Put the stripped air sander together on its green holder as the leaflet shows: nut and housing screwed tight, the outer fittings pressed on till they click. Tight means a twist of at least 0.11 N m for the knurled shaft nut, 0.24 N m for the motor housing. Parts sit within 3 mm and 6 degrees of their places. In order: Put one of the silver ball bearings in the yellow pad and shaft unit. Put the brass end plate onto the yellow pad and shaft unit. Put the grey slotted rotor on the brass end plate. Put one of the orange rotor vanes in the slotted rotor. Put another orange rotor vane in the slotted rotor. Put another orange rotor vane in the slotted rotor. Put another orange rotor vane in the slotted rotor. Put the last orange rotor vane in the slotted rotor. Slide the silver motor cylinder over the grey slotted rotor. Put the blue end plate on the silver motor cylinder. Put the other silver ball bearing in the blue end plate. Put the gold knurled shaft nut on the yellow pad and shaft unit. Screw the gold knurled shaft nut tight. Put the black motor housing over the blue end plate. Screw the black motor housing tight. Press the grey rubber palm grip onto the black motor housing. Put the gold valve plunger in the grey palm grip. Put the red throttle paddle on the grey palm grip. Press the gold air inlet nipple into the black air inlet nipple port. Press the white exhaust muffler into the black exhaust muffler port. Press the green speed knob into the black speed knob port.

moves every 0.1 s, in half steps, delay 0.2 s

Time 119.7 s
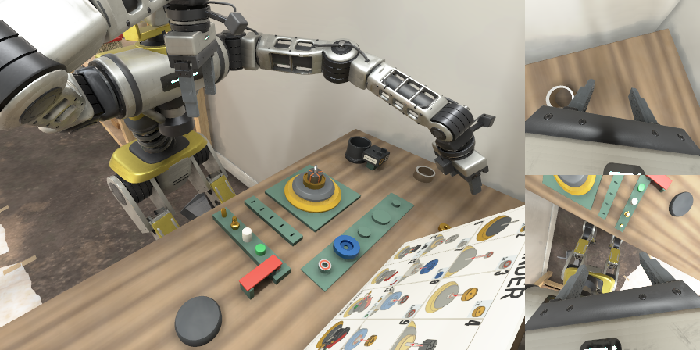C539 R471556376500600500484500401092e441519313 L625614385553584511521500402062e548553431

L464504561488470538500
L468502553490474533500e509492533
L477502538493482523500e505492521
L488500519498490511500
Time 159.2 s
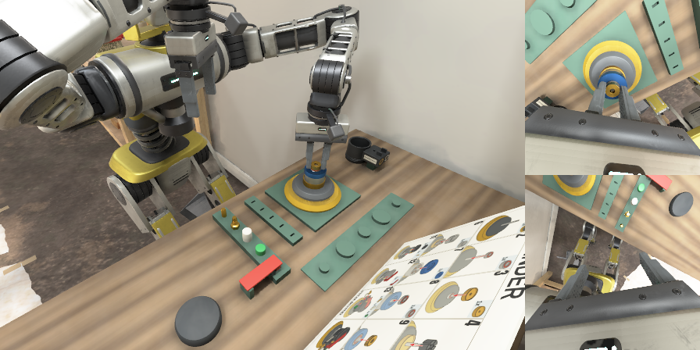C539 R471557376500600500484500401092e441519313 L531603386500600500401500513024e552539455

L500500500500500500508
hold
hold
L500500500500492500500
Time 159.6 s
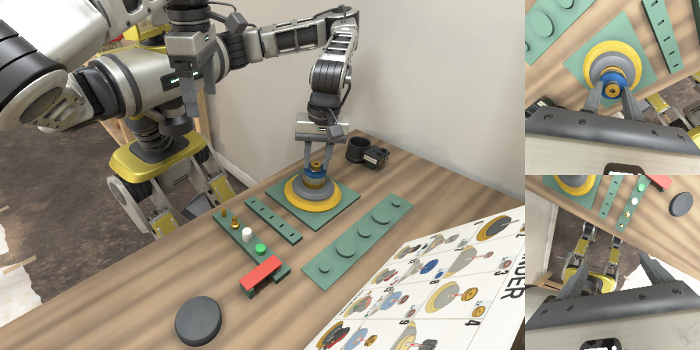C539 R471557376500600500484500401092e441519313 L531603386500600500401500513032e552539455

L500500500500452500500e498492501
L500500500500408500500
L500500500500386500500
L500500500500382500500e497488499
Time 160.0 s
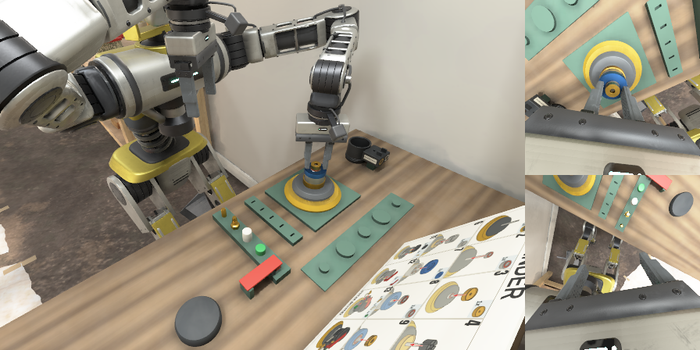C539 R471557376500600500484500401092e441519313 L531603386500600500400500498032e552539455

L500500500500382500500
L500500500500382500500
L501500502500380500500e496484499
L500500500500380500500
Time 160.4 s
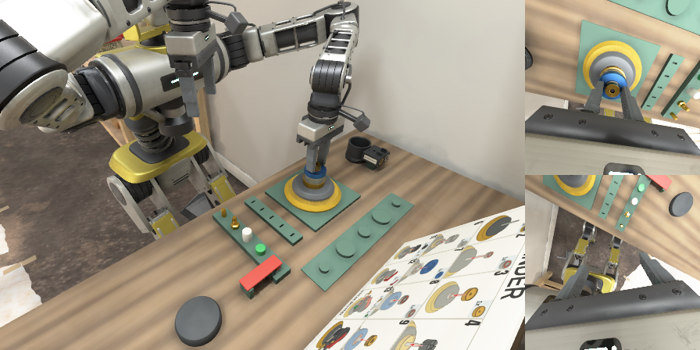C539 R471556376500600500484500401092e441519313 L531603386500600500444500417032e551537455

L497498499500382500500
L500500500502382499500e497488497
L500500500500382500500
L500500500500382500500e496484499
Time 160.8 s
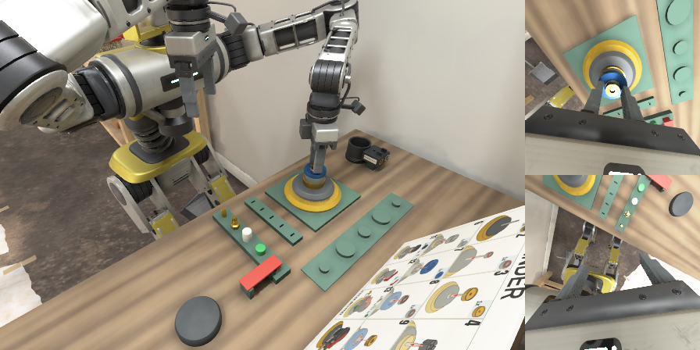C539 R471557376500600500484500401092e441519313 L531603386500600500527500404032e550533454

L500500500500382500500
L500500500500380500500
L500500500500380500500e495486498
L500500500500382500500
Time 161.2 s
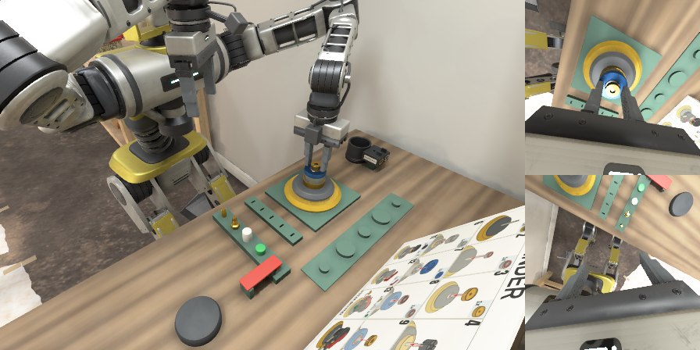C539 R471556376500600500484500401092e441519313 L531603386500600500591500459032e550531454

L500500500500382500500e495482498
L500500500498382501500
L500500500500382500500e493482498
L500500500501382502500
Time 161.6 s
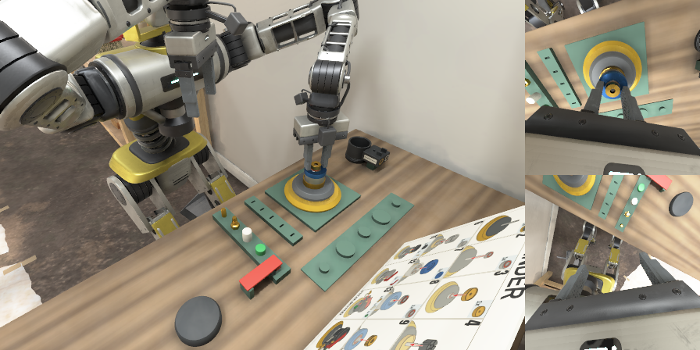C539 R471556376500600500484500401092e441519313 L531603386500600500590500544032e548527453

L500498500500382500500e492480496
L500500500500380500500
L500500500500380500500e490478495
L500500500500382500500
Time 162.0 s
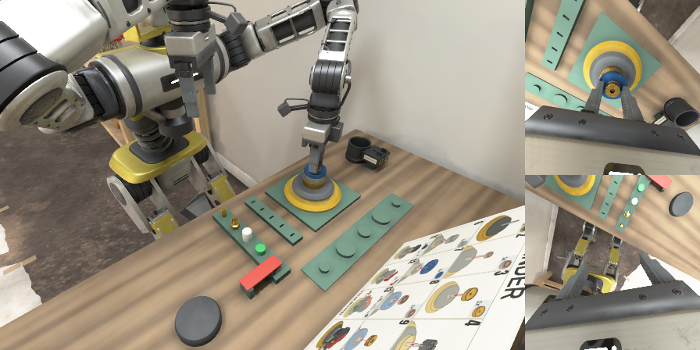C539 R471556376500600500484500401092e441519313 L531603386500600500535500594032e547525453

L500500500500382500500e488476496
L500500500500386500500
L500500500500412500500
L500500500500444500500
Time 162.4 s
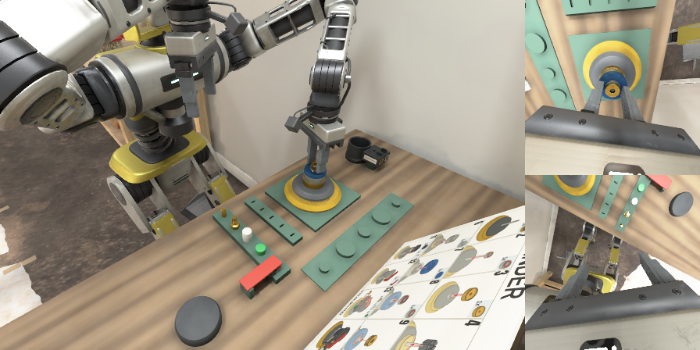C539 R471556376500600500484500401092e441519313 L531603386500600500450500587032e545520451

L500500500500472500500
L500500500500492500488
hold
hold
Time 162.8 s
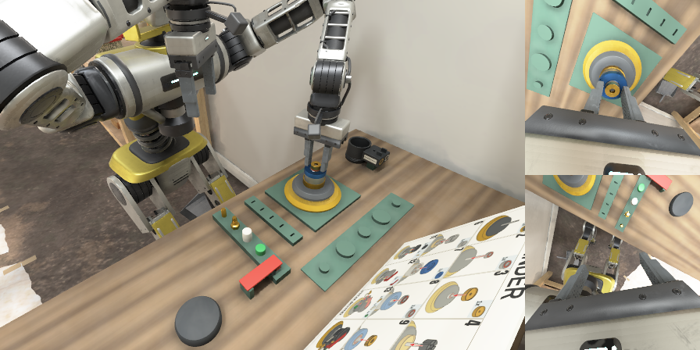C539 R471556376500600500484500401092e441519313 L531603386500600500416500555031e544518450

L500500500500500500500
L500500500500508500495
L500500500500548500500e503504503
L500500500500592500500
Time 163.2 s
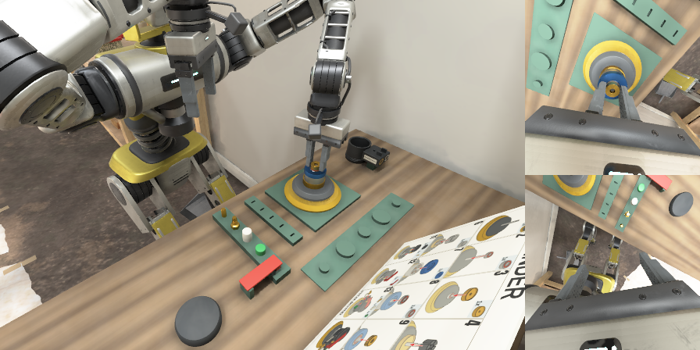C539 R471557376500600500484500401092e441519313 L531603386500600500418500557024e544518451

L500500500500614500500
L500500500500618500500e511520507
L500500500500618500500
L500500500500618500500
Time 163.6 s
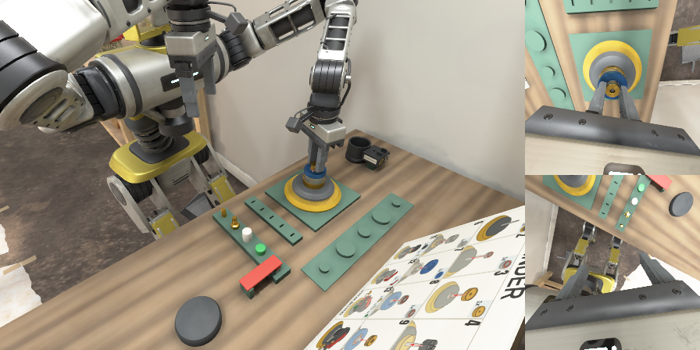C539 R471556376500600500484500401092e441519313 L531603386500600500479500598024e546522452

L500500500500620500500e508518506
L500500500500620500500
L500500500500618500500e506514504
L500500500500618500500
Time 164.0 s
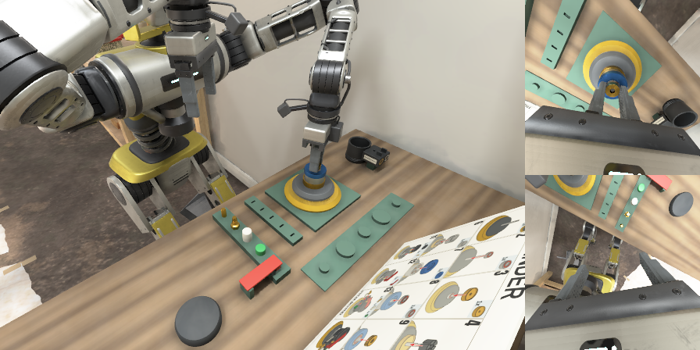C539 R471557376500600500484500401092e441519313 L531603386500600500562500579024e548526453

L500500500500618500500
L500500500500618500500e505514502
L500500500500620500500
L500500500500620500500
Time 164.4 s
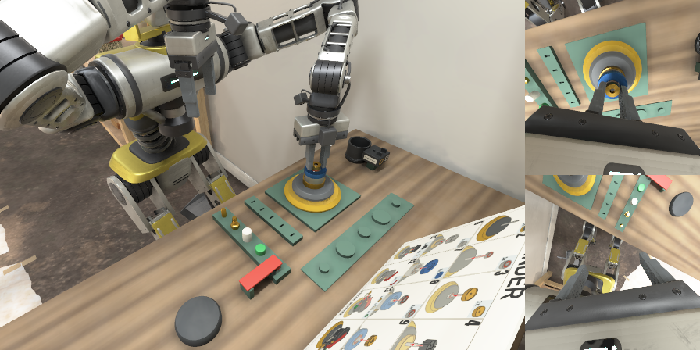C539 R471556376500600500484500401092e441519313 L531603386500600500600500504024e549530454

L500500500500618500500e504514499
L500500500500618500500
L500500500500618500500e503508501
L500500500500620500500
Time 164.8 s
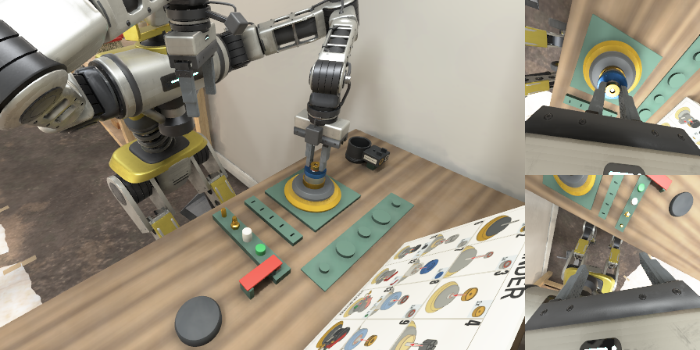C539 R471556376500600500484500401092e441519313 L531603386500600500567500426024e550533454

L500500500500620500500
L500500500500618500500e503510501
L500500500500618500500
L500500500500618500500
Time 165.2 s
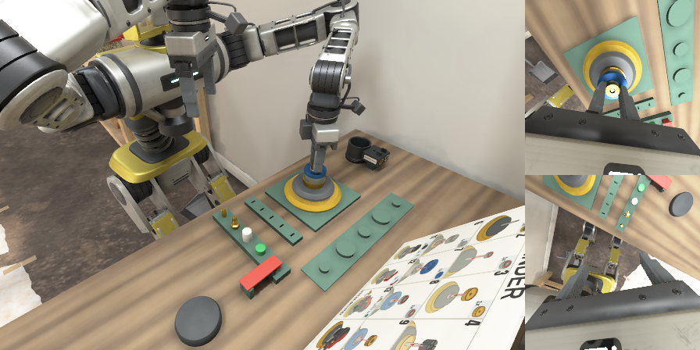C539 R471557376500600500484500401092e441519313 L531603386500600500486500401024e551535454

L500500500500618500500e502510499
L500500500500620500500
L500500500500620500500e501504504
L500500500500614500500
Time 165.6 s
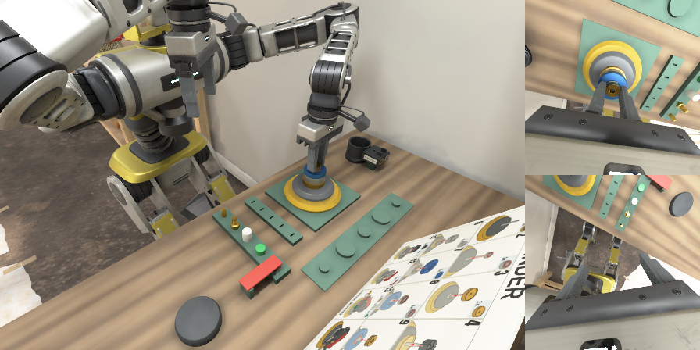C539 R471557376500600500484500401092e441519313 L531603386500600500415500447024e551538455

L500500500500588500500
L500500500500556500500
L500500500500528500500
hold
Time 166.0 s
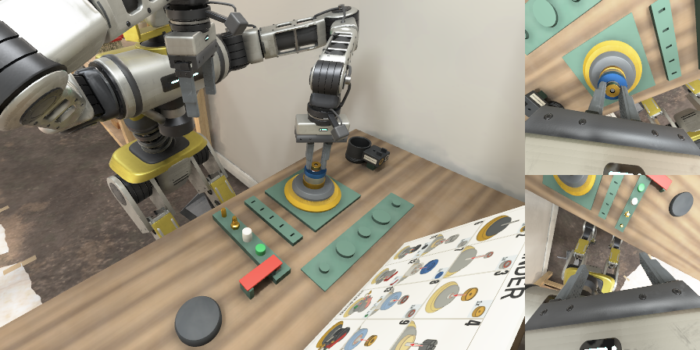C539 R471556376500600500484500401092e441519313 L531603386500600500400500509024e552539455

hold
L500500500500500500510
L500500500500500500508
hold
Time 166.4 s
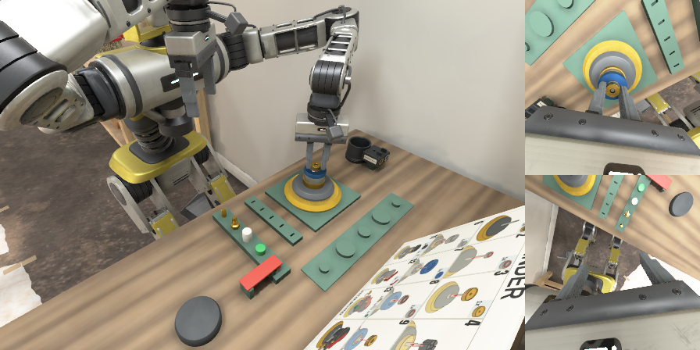C539 R471556376500600500484500401092e441519313 L531603386500600500401500513034e552539455

hold
L500500500500492500500
L500500500500452500500e499488503
L500500500500408500500
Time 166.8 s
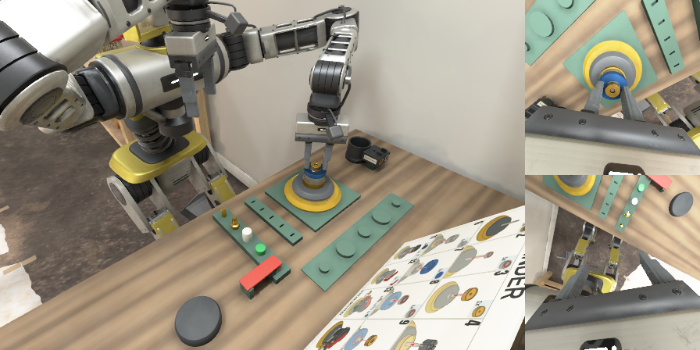C539 R471557376500600500484500401092e441519313 L531603386500600500401500511032e552539455

L500500500500386500500
L500500500500382500500e498490501
L500500500500380500500
L500500500500380500500
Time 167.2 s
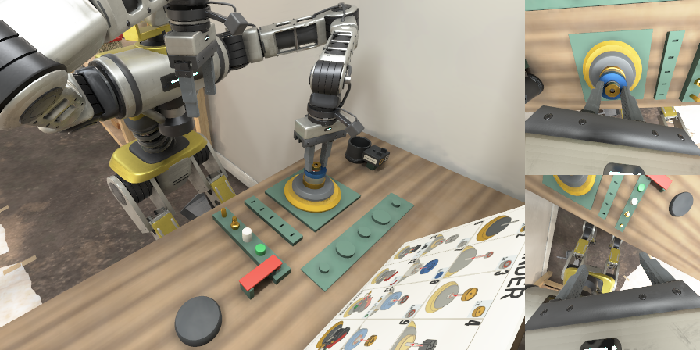C539 R471557376500600500484500401092e441519313 L531603386500600500420500440032e551537455

L500500500500382500500e497490497
L500500500500382500500
L500498500500382500500e495484498
L500500500500382500500
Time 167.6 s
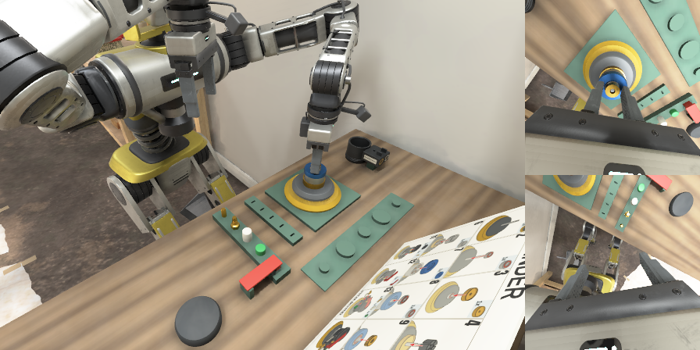C539 R471557376500600500484500401092e441519313 L531603386500600500484500401032e551536455

L500500500500382500500
L498500501500380500500e497486497
L500500500500380500500
L500500500500382500500e494482496
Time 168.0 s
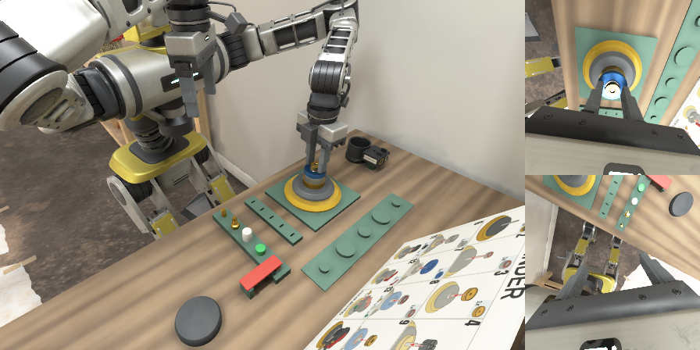C539 R471556376500600500484500401092e441519313 L531603386500600500573500432032e550533454

L500502500501382502500
L500498500501382502500
L500500500500382500500e495484498
L500500500500380500500
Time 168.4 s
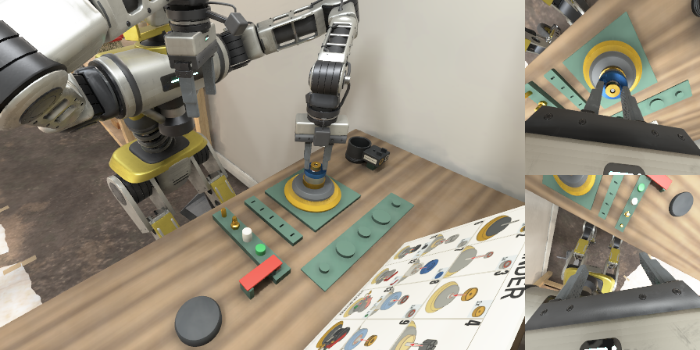C539 R471557376500600500484500401092e441519313 L531603386500600500600500501032e549530454

L500500500500380500500e492480496
L500500500500382500500
L500498500500382500500
L500500500500382500500e490478497
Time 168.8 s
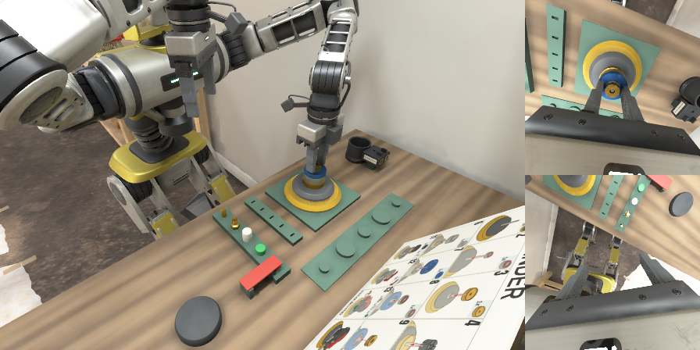C539 R471557376500600500484500401092e441519313 L531603386500600500563500578032e548527453

L500500500500382500500
L500500500500382500500
L500500500500382500500e490478495
L500500500500386500500
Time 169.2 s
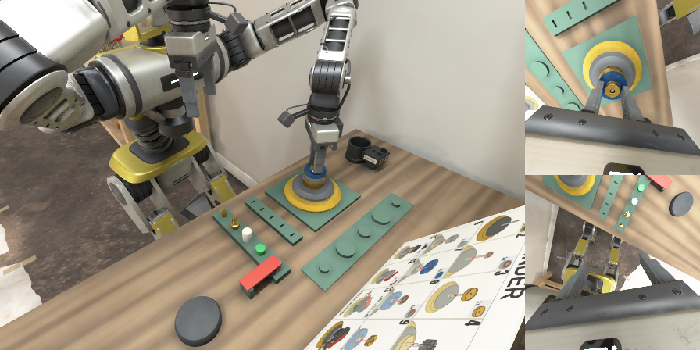C539 R471556376500600500484500401092e441519313 L531603386500600500471500596032e546522452

L500500500500412500500
L500500500500442500500
L500500500500472500500
L500500500500492500489
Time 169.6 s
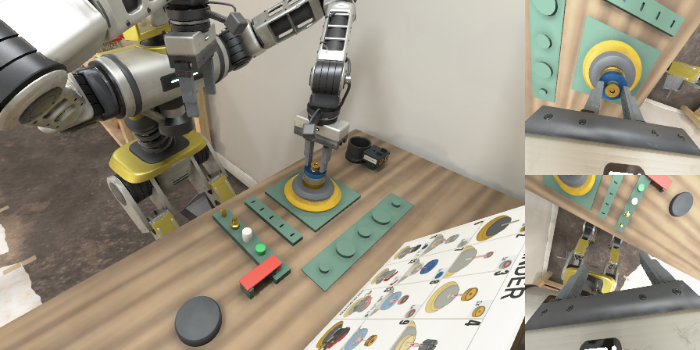C539 R471556376500600500484500401092e441519313 L531603386500600500421500561032e544519451

hold
hold
hold
L500500500500508500500
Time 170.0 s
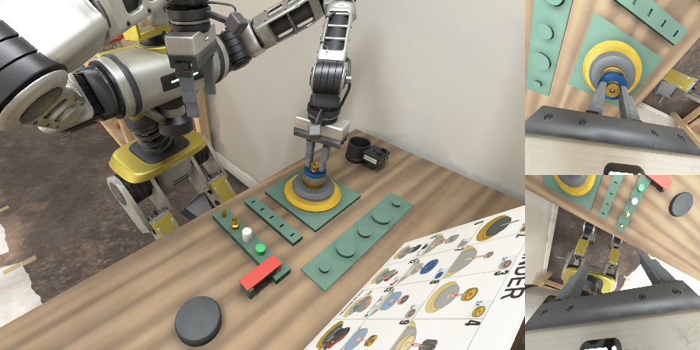C539 R471557376500600500484500401092e441519313 L531603386500600500416500555024e544519451

L500500500500548500496e503504503
L500500500500592500500
L500500500500614500500
L500500500498618501500e509520507
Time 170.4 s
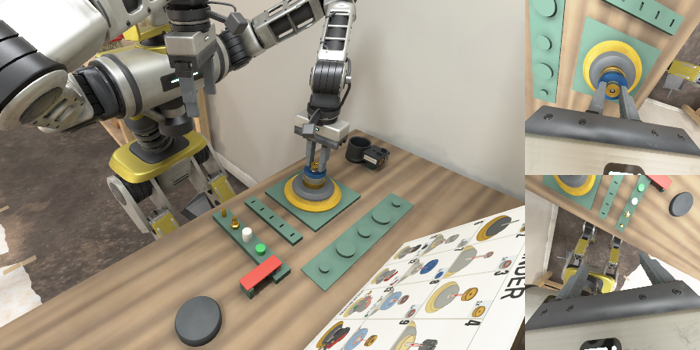C539 R471556376500600500484500401092e441519313 L531603386500600500440500580024e545520451

L500500500498620501500
L500500500500618500500
L500500500500618500500e508518504
L500500500500618500500
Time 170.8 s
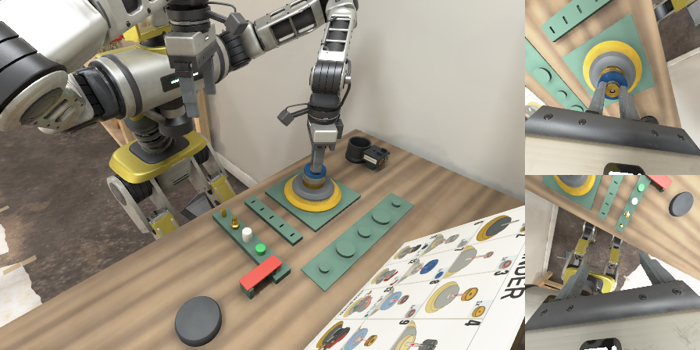C539 R471557376500600500484500401092e440519313 L531603386500600500522500598024e547525452

L500500500500620500500e506512504
L500500500500620500500
L500500500500618500500
L500500500500618500500e506516504
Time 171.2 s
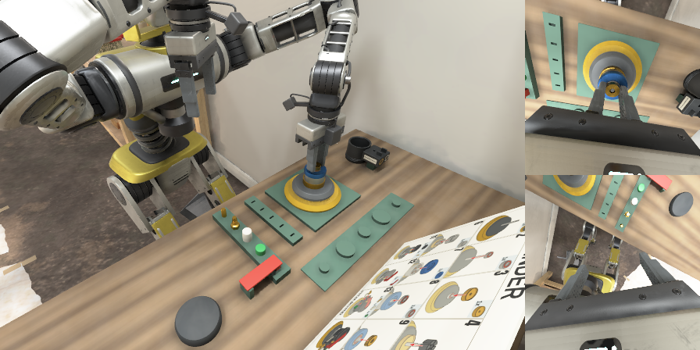C539 R471556376500600500484500401092e441519313 L531603386500600500589500545024e549528453

L500500500500618500500
L500500500500618500500e505512502
L500500500500620500500
L500500500500620500500e503510503
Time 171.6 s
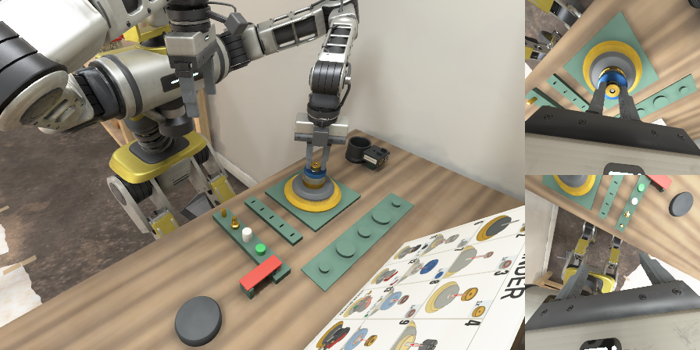C539 R471556376500600500484500401092e441519313 L531603386500600500592500462024e550532454

L500500500500618500500
L500500500500618500500
L500500500500618500500e503508501
L500500500500620500500
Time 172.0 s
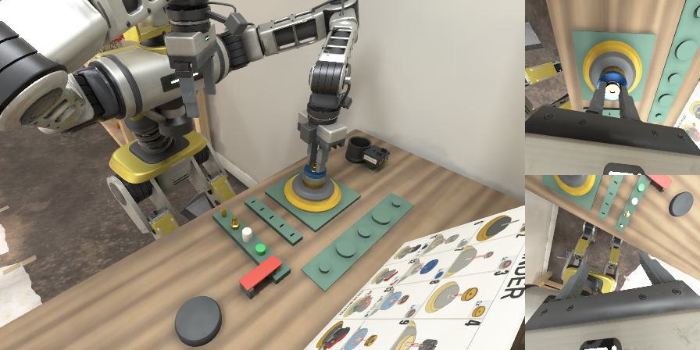C539 R471557376500600500484500401092e441519313 L531603386500600500530500405024e551535454

L500500500500620500500
L500500500500618500500e503510501
L500500500500618500500
L500500500500618500500
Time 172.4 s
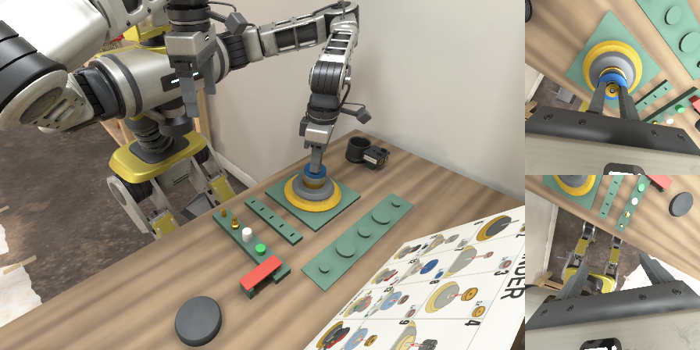C539 R471556376500600500484500401092e441519313 L531603386500600500446500416024e551537454

L500500500500618500500e503510501
L500500500500614500500
L500500500500588500500
L500500500500558500500e499502498
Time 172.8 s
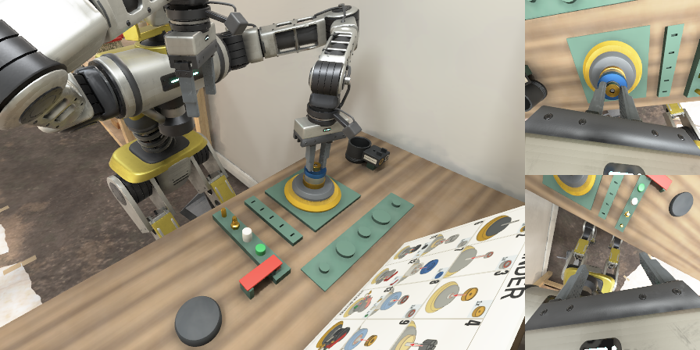C539 R471556376500600500484500401092e441519313 L531603386500600500401500486024e552539455

L500500500500528500500
L500500500500510500500
hold
hold
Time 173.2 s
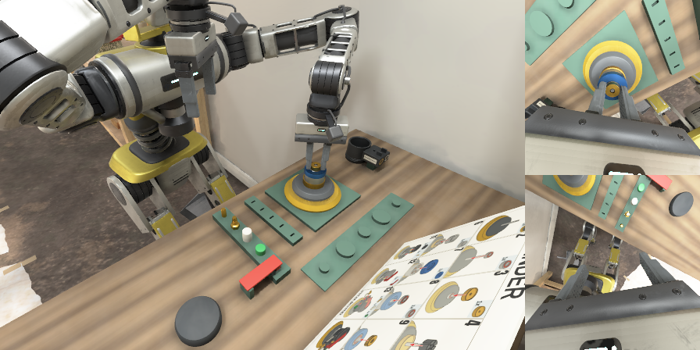C539 R471557376500600500484500401092e441519313 L531603386500600500401500513024e552539455

L500500500500500500510
L500500500500500500508
hold
hold
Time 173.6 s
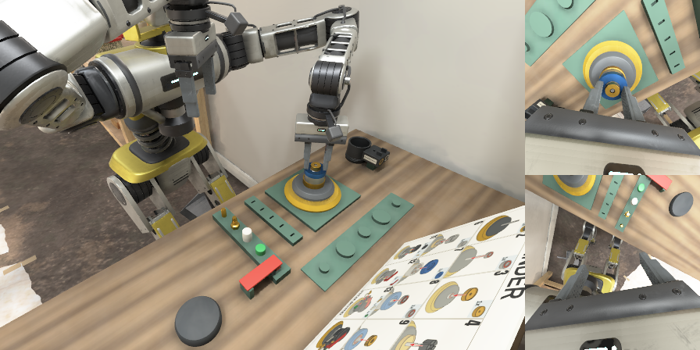C539 R471556376500600500484500401092e441519313 L531603386500600500401500513032e552539455

L500500500500492500500
L500500500500456500500
L500500500500416500500e498490501
L500500500500396500500
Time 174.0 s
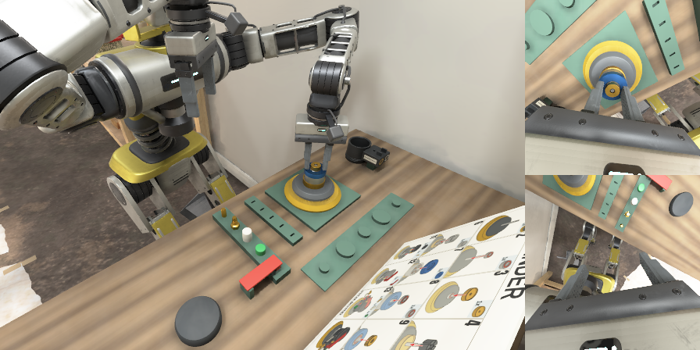C539 R471557376500600500484500401092e441519313 L531603386500600500400500500032e552539455

L500500500500394500500
L500500500500392500500e498488501
L500500500500392500500
L500498500500392500500
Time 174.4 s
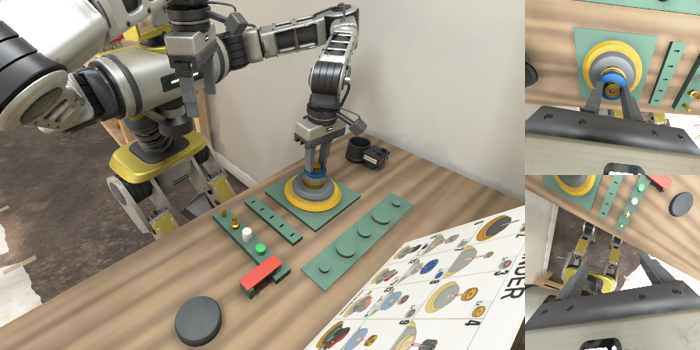C539 R471556376500600500484500401092e441519313 L531603386500600500428500430032e551537455

L500500500500394500500e497490499
L500500500500394500500
L500500500500392500500
L500500500500392500500e497488499
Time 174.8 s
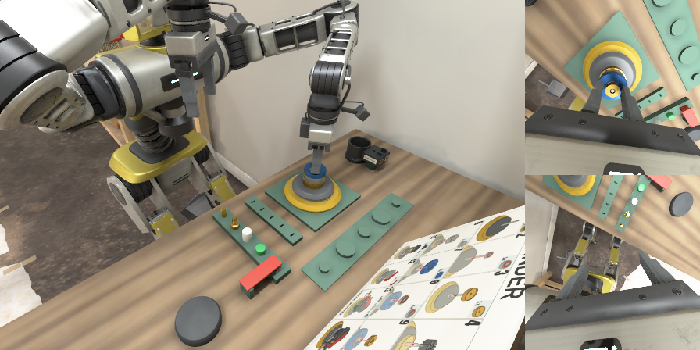C539 R471557376500600500484500401092e441519313 L531603386500600500489500401032e551536454

L500500500500392500500
L500500500500394500500e496484499
L500502500500394500500
L500498500500392500500
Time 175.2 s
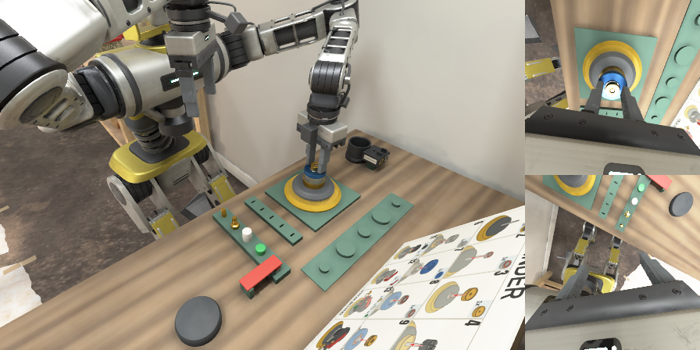C539 R471557376500600500484500401092e441519313 L531603386500600500570500429032e550533454

L498500501500396500500e497490499
L500500500500420500500
L500500500500446500500
L500500500500472500500
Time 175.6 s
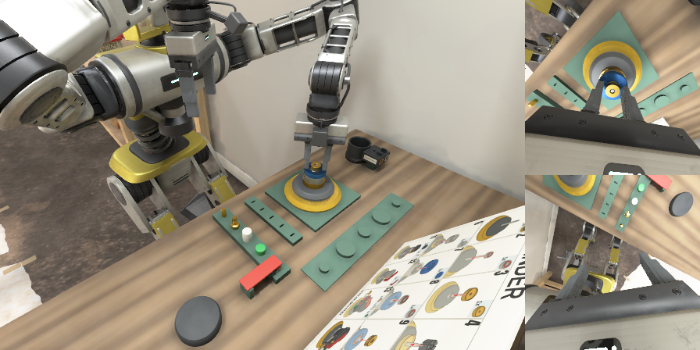C539 R471556376500600500484500401092e441519313 L531603386500600500600500492032e550531454

L500500500500492500489
hold
hold
hold
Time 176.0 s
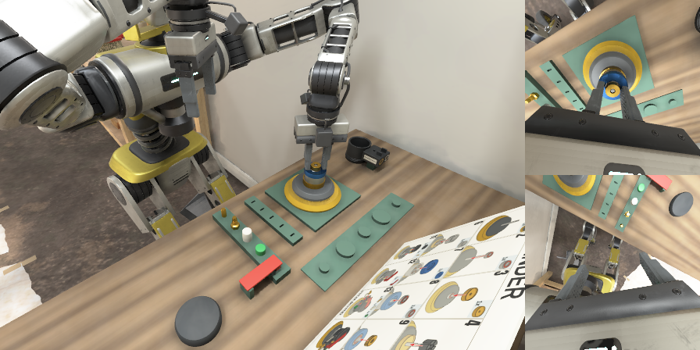C539 R471557376500600500484500401092e441519313 L531603386500600500600500505024e549531453

L500500500500508500500
L500500500500548500495e501500502
L500500500500594500500
L500500500500616500500e503512503
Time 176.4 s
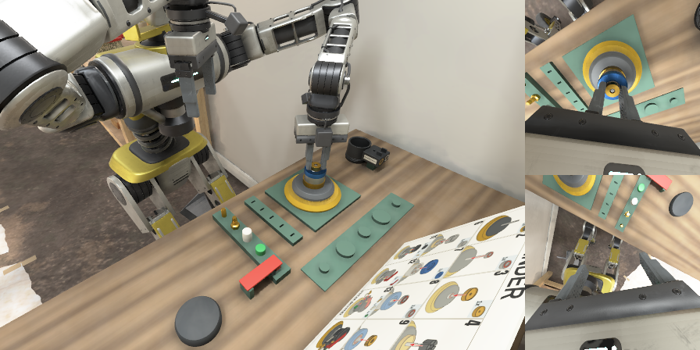C539 R471556376500600500484500401092e441519313 L531603386500600500600500490024e550531454

L500500500500620500500
L500500500500622500500e503510501
L500500500500622500500
L500500500500620500500
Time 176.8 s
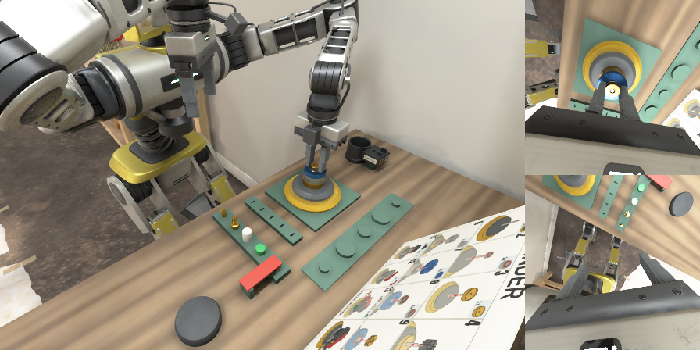C539 R471556376500600500484500401092e440519313 L531603386500600500557500418024e550533454

L500500500500618500500e503510501
L500500500500606500500
L500500500500594500500
L500500500500586500500
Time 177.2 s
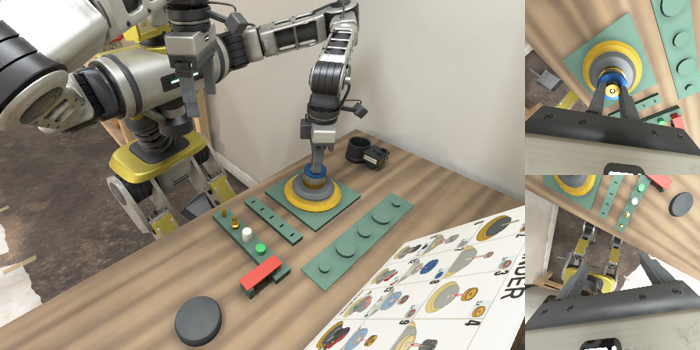C539 R471557376500600500484500401092e441519313 L531603386500600500477500403024e551536454

L500500500500586500500e501500502
L500500500500586500500
L500500500500582500500
L500500500500564500500
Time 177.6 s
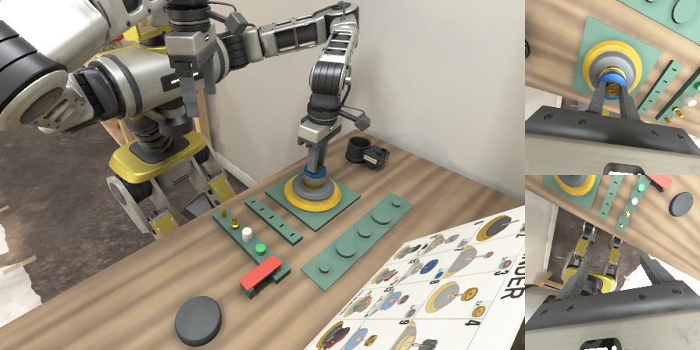C539 R471556376500600500484500401092e441519313 L531603386500600500424500435024e551537454

L500500500500544500500
L500500500500522500500
hold
hold
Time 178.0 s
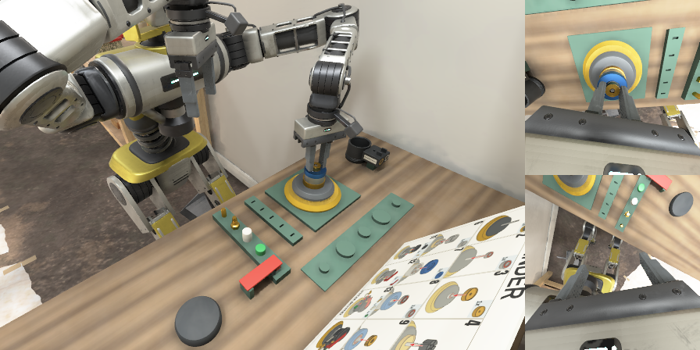C539 R471557376500600500484500401092e441519313 L531603386500600500407500464024e552539455

L500500500500524500500
L500500500500542500500
L500500500500532500500e500498500
L500500500500514500500
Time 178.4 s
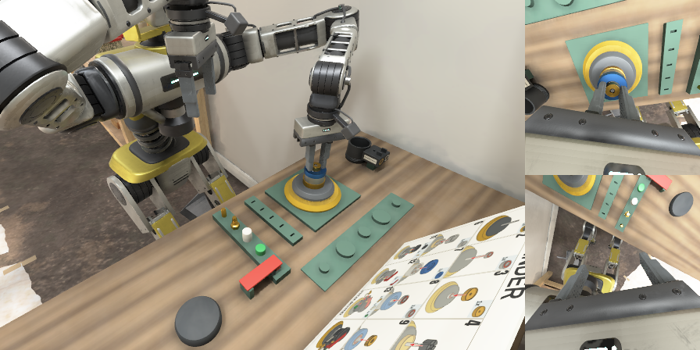C539 R471557376500600500484500401092e441519313 L531603386500600500402500479024e552539455

hold
hold
L500500500500524500500
L500500500500544500500
